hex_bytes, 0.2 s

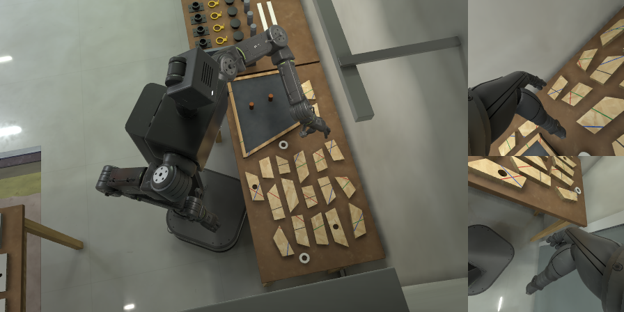R -156 1553 347, -31 95 10, 89 32 -31, 81, tips 13 -10 103, 18 89 104, 3 90 105, -11 90 102, -24 88 86. L 301 1465 681, -9 99 -7, -99 -9 -5, 81, tips 13 11 103, 20 -89 104, 5 -90 105, -8 -34 56, -18 -33 51. Base. Camera 1645, -2 93 38, 100 3 0

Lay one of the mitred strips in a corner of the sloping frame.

8008008008008008000008008008008008008008008008008008008008008008008EE8848E687E782944000800800800800800800800800800800800800800800800800800800
